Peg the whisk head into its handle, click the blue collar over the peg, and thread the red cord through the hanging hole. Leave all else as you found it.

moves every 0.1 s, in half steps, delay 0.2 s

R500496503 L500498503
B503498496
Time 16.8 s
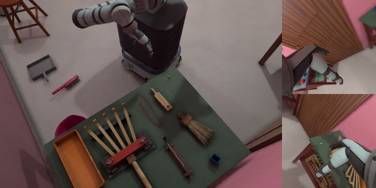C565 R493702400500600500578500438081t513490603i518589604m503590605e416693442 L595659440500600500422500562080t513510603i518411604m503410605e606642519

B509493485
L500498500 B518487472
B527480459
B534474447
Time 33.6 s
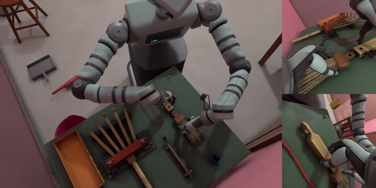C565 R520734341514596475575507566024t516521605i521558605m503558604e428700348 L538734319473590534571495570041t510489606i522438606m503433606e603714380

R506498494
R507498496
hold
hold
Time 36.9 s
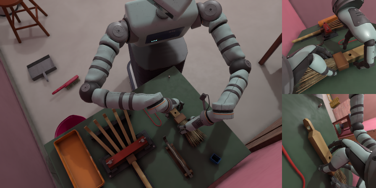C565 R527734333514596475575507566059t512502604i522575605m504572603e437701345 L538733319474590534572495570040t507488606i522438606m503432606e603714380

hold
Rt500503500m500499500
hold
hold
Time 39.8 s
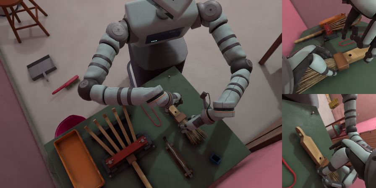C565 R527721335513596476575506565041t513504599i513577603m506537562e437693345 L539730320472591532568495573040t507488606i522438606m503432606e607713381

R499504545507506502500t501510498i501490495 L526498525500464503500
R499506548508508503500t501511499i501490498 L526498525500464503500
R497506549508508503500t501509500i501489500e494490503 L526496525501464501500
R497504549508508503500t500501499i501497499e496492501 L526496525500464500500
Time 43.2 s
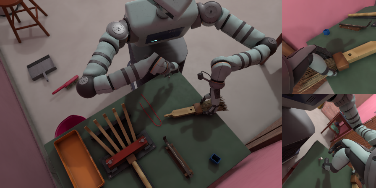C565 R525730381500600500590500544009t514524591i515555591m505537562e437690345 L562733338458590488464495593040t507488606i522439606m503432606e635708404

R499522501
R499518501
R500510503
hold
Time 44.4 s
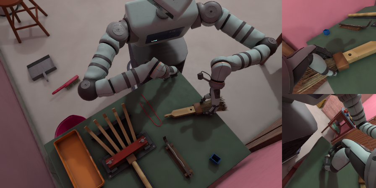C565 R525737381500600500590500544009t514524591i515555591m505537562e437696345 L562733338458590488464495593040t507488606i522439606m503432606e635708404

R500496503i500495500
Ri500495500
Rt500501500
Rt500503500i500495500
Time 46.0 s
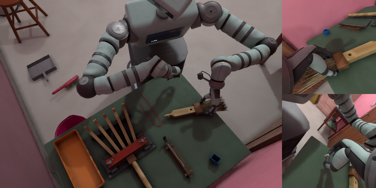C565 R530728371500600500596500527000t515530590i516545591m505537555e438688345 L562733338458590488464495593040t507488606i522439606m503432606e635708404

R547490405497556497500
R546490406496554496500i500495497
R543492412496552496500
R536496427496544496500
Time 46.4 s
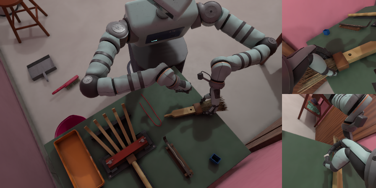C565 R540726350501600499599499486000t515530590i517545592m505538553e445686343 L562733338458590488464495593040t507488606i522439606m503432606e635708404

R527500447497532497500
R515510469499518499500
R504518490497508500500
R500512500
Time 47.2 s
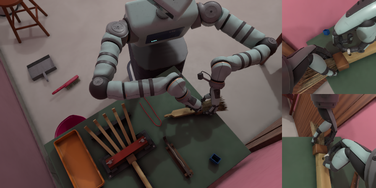C565 R547729334503600496590496457000t515530590i516545592m505538553e451686342 L562733338458590488464495593040t507488606i523439606m503432606e635708404

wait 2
R497502500
R494508497
R496508498
R497504500
R499504501
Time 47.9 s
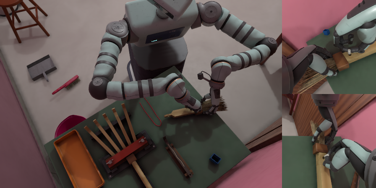C565 R547730334503600496590496457000t515530590i516545592m505538553e450688342 L562733338458590488464495593040t507488606i523439606m503432606e635708404

R499504501
R499504501
R500504503
R500506503
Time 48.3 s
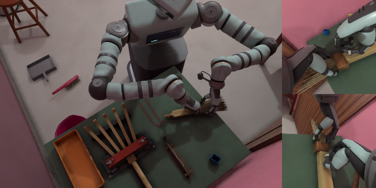C565 R547731333503600496590496457000t515530590i516545591m505538553e450688342 L562733338458590488464495593040t508488606i523439606m503432606e635708404

R499506501
R499506501
hold
hold
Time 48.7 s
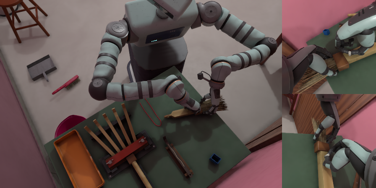C565 R547732334503600496590496457000t515530590i516545591m505538553e450689342 L562733338458590489464495593040t508488606i523438606m503432606e635708404

hold
hold
hold
hold
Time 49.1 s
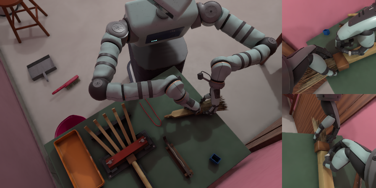C565 R547733334503600496590496457000t515530590i516545591m505538553e450689342 L562733338458590489464495593040t508488606i523438606m503433606e635708404

R500498500
hold
hold
hold
R499498501
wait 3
Rt500504498i501497498
Rt500501500i500499500
Rt500499500i500501500
Rt500498500i500501500
Rt500498500i500502500
Rt500497500i499503500
Rt500493501i499509500m500499502
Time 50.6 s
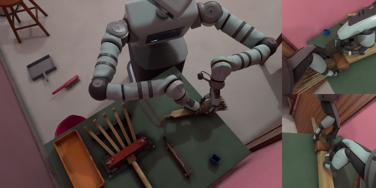C565 R547732334503600496590496457001t515528590i516546591m505538553e450689342 L562733338458590489464495593040t508489606i523439606m503433606e635708404

Rt499490501i498513500m500499505
Rt499490500i499513500
Ri499509500m500500505
Rt499495499m500500505
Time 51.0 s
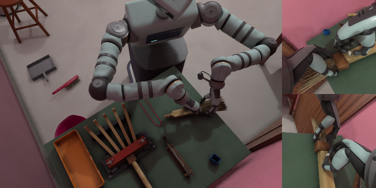C565 R547733334503600496590496457013t514521591i514556591m505537556e450689342 L562733338458590488464495593040t508489606i523439606m503433606e635708404

Rt499499500
hold
R500494503t500501500
R500490503
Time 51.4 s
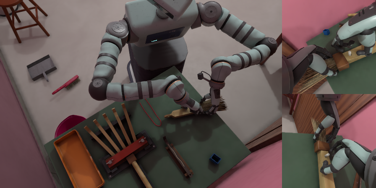C565 R547732334503600496590496457021t513515590i514562591m505537561e450689342 L562733338458590488464495593040t508489606i523439606m503433606e635708404

R497486503501500501500
R493486504503500503500
R489490505504500504500
R487494507503500506500
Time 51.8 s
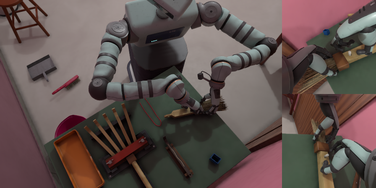C565 R546731334502600497590497457021t513516590i514563591m505537562e450687342 L562733338458590488464495593040t508489606i523439606m503433606e635708404

R487494507503500506500
R487494507506500506500
R487494507506500506500
R490494507504500504500
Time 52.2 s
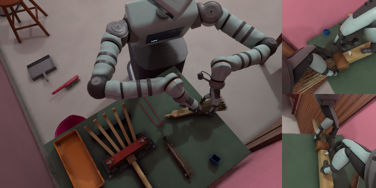C565 R544730335498600500590502456021t513516590i514563591m505537562e449685343 L562733338458590488464495593040t508489606i523439606m503433606e635708404

hold
Ri500499500
R499498501
hold
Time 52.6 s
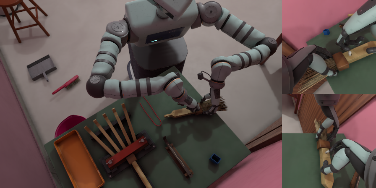C565 R542729336495600502590505457021t513516590i514564591m505537562e449684343 L562733338458590488464495593040t508489606i523439606m503433606e635708404

hold
Ri500498500
hold
hold
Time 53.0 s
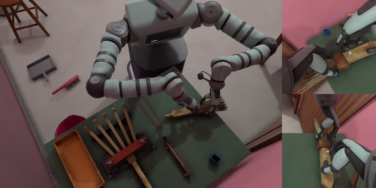C565 R542729336495600502590505457021t513516590i514563592m505537562e449684343 L562733338458590488464495593040t508489606i523439606m503433606e635708404

R498500504
R497502506
R498506504
R499508501
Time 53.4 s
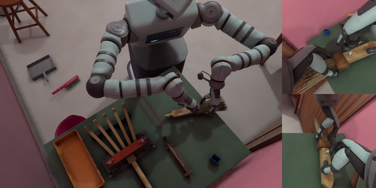C565 R542729336495600502590505456021t513516590i514563592m505537562e449684343 L562733338458590488464495593040t508489606i523439606m503433606e635708404

R500510500
R499512501
R499512501
R499512501i500499499
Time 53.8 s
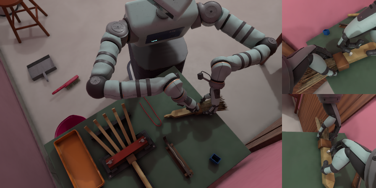C565 R542732336496600502590505456021t513516590i513563592m505537562e449686342 L562733338458590489464495593040t508489606i523439606m503433606e635708404

R499512501
R497514503
R497512503500500503500
R497508503i500499502
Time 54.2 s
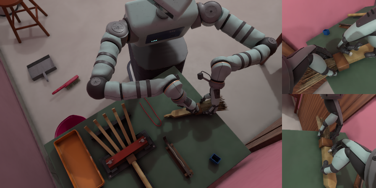C565 R542734336496600502590504456021t513516590i514563589m505537562e448687342 L562733338458590489464495593040t508489606i523439606m503433606e635708404

R497496503i499499503
R497484503i499499504
R500474503i500498503
R500470503
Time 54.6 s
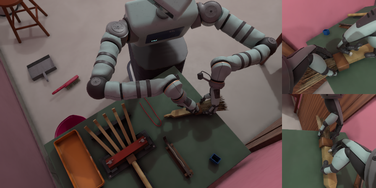C565 R542733336495600502590505456021t513516590i514563591m505537562e449686342 L562733338458590489464495593040t508489606i523439606m503433606e635708404

R500478503
R499490501i500500499
hold
Ri500501499
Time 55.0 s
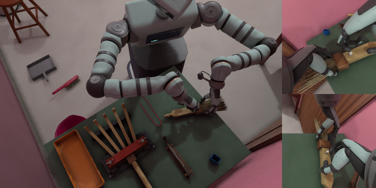C565 R542729337495600502590505456020t513516590i514562593m505537562e449684343 L562733338458590489464495593040t508489606i523439606m503433606e635708404

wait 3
R497496503
R497494506
R497496508
R497500508
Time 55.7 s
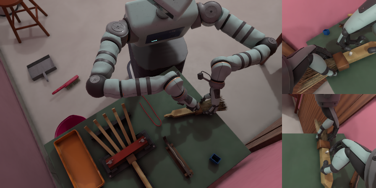C565 R542728337495600502590506456020t513516590i514562592m505537562e449683343 L562733338458590489464495593040t508489606i523439606m503433606e635708404

R497502506
R499504501
R499502499
R500502497
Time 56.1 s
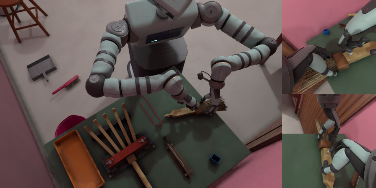C565 R541729338495600502590506456020t513516590i514562592m505537562e448684343 L562733338458590489464495593040t508489606i523439606m503433606e635708404

hold
R501502499i500501500
hold
hold
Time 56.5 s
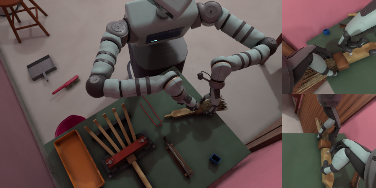C565 R541729338495600502590505456020t513516590i514561591m505537562e448684343 L562733338458590489464495593040t508489606i523439606m503433606e635708404

Ri499503501
hold
hold
Ri499503501
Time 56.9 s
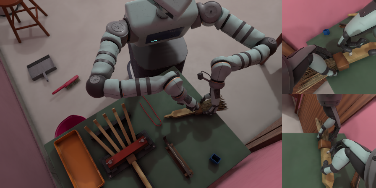C565 R542730337495600502590505456020t513516590i514562591m505537562e449684343 L562733338458590489464495593040t508489606i523439606m503433606e635708404

hold
hold
R501494499496500498500t501505500i500496501
R506490497492500497500
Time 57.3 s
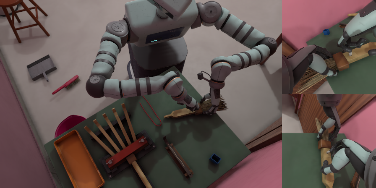C565 R542730337495600502590505456020t513516590i514562591m505537562e449684343 L562733338458590489464495593040t508489606i523439606m503433606e635708404

R509492497489500494500i501495500
R509496497486498491500i500495500
R510498496483498491500t500501500i500496500
R510498496483500491500t500501500i500498500
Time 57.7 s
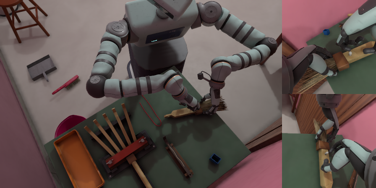C565 R543729336498600495590499457014t514521590i514558591m505537562e449684343 L562733338458590489464495593040t508489606i523439606m503433606e635708404

R511500497485500493500t500501500
R511504497486500491500i501497499
R506512500492500494500t500501500i500499500
R501516501496500498500t500502499i500498499
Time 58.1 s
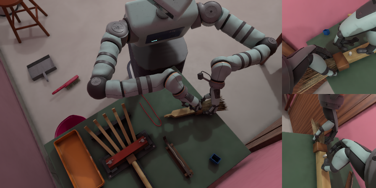C565 R546729335505598483590488458011t514522590i514555592m505537562e449687342 L562733338458590488464495593040t508489606i523439606m503433606e635708404

R499512501t500501500i499501500
Ri500501500
hold
hold
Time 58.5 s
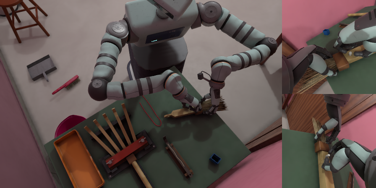C565 R547732335506598480590486458009t514524590i515554591m505537562e449690342 L562733338458590489464495593040t508489606i523439606m503433606e635708404

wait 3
R503496500t500505500i500496500
R503494500
R501494501i500496500
Ri500496500
Rt500497500i500496501
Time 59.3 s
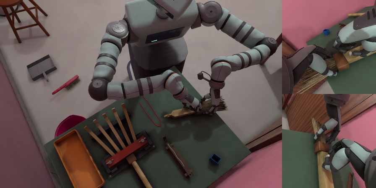C565 R547732334506598480590486458005t514527590i515552591m505537562e450690342 L562733338458590488464495593040t508489606i523439606m503433606e635708404

Ri500495501
Ri501495500
Ri501495499
Rt501504499i501497498
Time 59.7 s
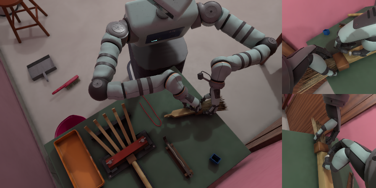C565 R547731334506598480590486458004t514526591i515548592m506537562e450689342 L562733338458590488464495593040t508489606i523439606m503433606e635708404

Rt501508497i501495496m500500498
R500498500508500500500t501511495i501492494m500500497
R499498499517500500500i501492494
R500498497520500503500t501510496i501491495m500500497
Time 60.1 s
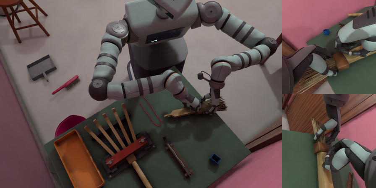C565 R547731334506598481590486458000t515528590i516544591m506537561e450689342 L562733338458590488464495593040t508489606i523439605m503433606e635708404

R500500497520500503500t501508497i499492496
R500500497521500502500t501505498i499495497m500500497
R499500499520502503500t502504499i501496498
R500502500t501504498m500500497
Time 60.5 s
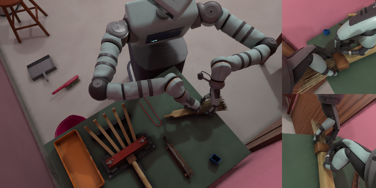C565 R547732334505600494590493457000t514528590i516544591m506537558e450689342 L562734338458590488464495593040t508489606i523439606m503433606e635708404

R500502500503500500500
Rt501505498m500500498
Rt501506498i501495497m500501498
Rt501507497i501494496
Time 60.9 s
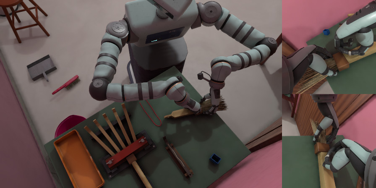C565 R547732334503600503590498456000t515528590i516544591m506537555e450689342 L562733338458590488464495593040t508489606i523439606m503433606e635708404

Rt501508496i501493495
Rt501509496i501492495
Rt501510495i501491494
hold
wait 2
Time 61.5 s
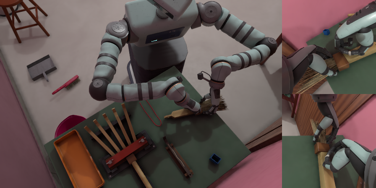C565 R547732334504600503590498456000t515528590i517544591m506538553e450689342 L562733338458590488464495593040t508489606i523439606m503433606e635708404

R499500499
hold
R497502500
R497504500
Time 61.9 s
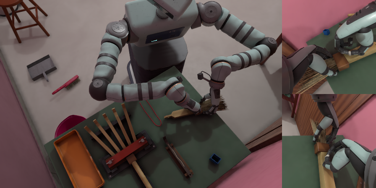C565 R547732334504600503590498456000t515528590i517544591m506538553e450689342 L562733338458590488464495593040t509489606i523439606m503433606e635708404

R499506499
R499508499
R497510500
R499512501
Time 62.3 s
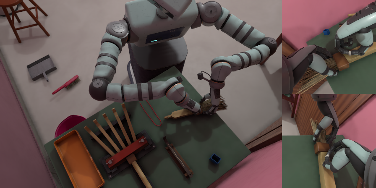C565 R547733334504600503590498456000t514528590i517543591m506538553e450690342 L562733338458590488464495593040t509489606i523438606m503433606e635708404

R499514501
R499514501
R499516501
hold
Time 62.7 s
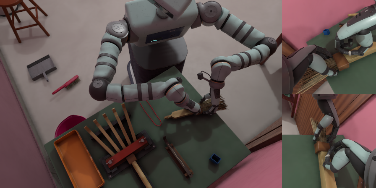C565 R547733334504600503590498456000t514528589i517543590m506538553e450690342 L562733338458590488464495593040t509489606i523438606m503433606e634708404

R499516501
hold
hold
hold
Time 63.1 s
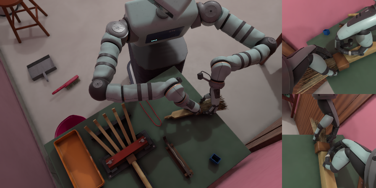C565 R547733334505600503590497456000t514528589i517543590m506538553e450690342 L562733339458590488464495593040t509489606i523438606m503433606e634708404

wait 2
R499512501t501506498i500495498
R499508501t501500500i500501500
R499504501t500499500
R499498501t500498500i500502500
R499490501t500497500i500503500
R499482501t500496501i500504501
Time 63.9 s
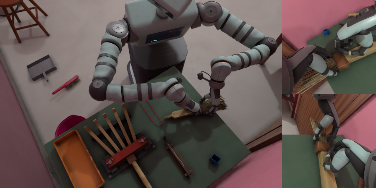C565 R547734334504600503590498456001t514527589i517544590m506538553e450690342 L562733338458590488464495593040t509489606i523439606m503433606e635708404

R497476503t499492502i499513501m500499503
R494476506500500503500t499490502i498516501m500500505
R490484507500500506500i497513501m500500505
R484492510498500507500t500497500m500500505
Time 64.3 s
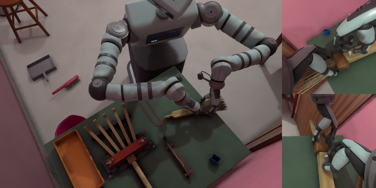C565 R547730334503600503590498456012t514521590i516553591m506537554e450687342 L562733338458590488464495593040t509489606i523439606m503433606e635708404

R481496509500500508500m500499504
R483498511500500508500m500499504
R486498508
R491498505498500504500
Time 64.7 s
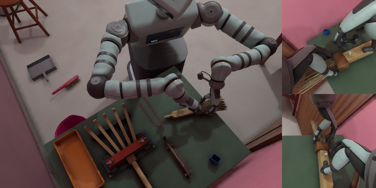C565 R544729335499600503590503456021t513516591i514562592m506537560e449685343 L562733338458590488464495593040t508489606i523439606m503433606e635708404

R496498504500500503500
hold
hold
hold
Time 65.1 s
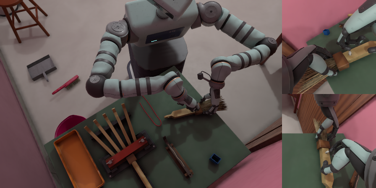C565 R542728336495600502589505456021t513516591i514562592m506536562e449684343 L562733338458590488464495593040t508489606i523439606m503433606e635708404

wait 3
R498500504
R497500506
R498502504
R499502501
R500504500
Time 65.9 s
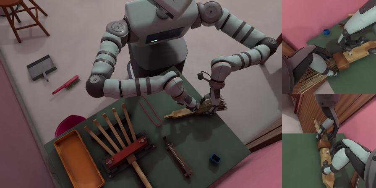C565 R541729337495600502589505456021t513516591i514562592m506536562e448684343 L562733338458590488464495593040t508489606i523439606m503433606e635708404

R500506500
R499506499
R499508499
R500510500i499502501
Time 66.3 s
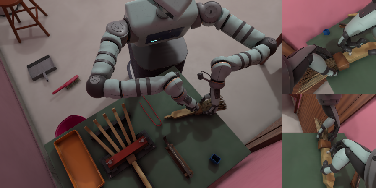C565 R542730337495600502589505456020t513516591i514562591m506536562e448685343 L562733338458590488464495593040t508489606i523439606m503433606e635708404

R499512501
R497514500i499503503
R497514500i499504504
R497514500
